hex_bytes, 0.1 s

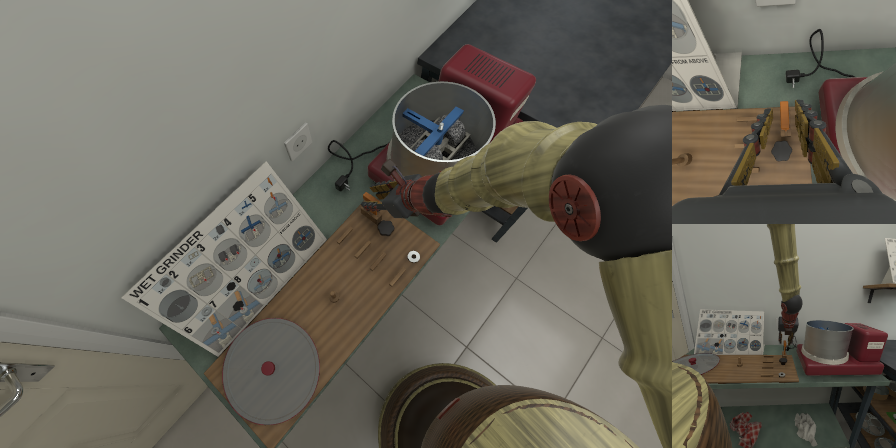R 18 817 425, -46 79 40, 67 0 75, 36. Base. Camera 951, -9 91 40, 100 10 0

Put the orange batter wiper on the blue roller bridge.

7FA802802800800800B96800800800
